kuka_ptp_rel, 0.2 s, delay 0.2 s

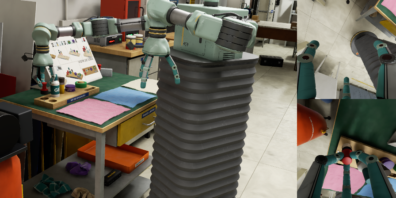R joints 76 39 -74 44 -135 105 -49, 617 -441 904, 0 0 -100, -95 -32 0, 20, tips 0 -16 146, 16 9 146, -17 10 147. L joints 95 42 -82 120 -122 121 -53, 417 176 1065, 0 0 -100, 0 -100 0, 142, tips 0 82 147, 71 -41 147, -71 -41 147. Torso joints 404. Base. Camera 1109 1166 1382, -54 -79 -31, -84 54 6

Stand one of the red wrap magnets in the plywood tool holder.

R: PTP_REL {A1 -0.07, A2 0.12, A3 0.01, A4 0.26, A5 0.01, A6 -0.01, A7 0.14}
R: GRIP(5.6)
